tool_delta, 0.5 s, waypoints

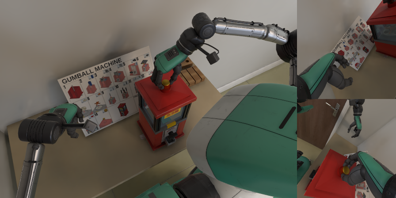R 65 569 447, 0 100 -1, -94 0 -34, 21, tips 15 29 124, 24 65 125, 6 64 125, -10 40 62, -21 40 56. L -224 610 300, 0 100 1, 8 1 -100, 39, tips 14 -20 124, 24 -74 126, 7 -74 126, -10 -40 66, -21 -39 59. Base. Camera 925, 1 83 56, 100 -1 0

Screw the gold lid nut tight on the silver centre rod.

R500501499498499627486t501505499i499498499m500496498r500500496l500500497 L500500500500500500499t500500500i500499500m500500500r500500500l500500500 B500500500
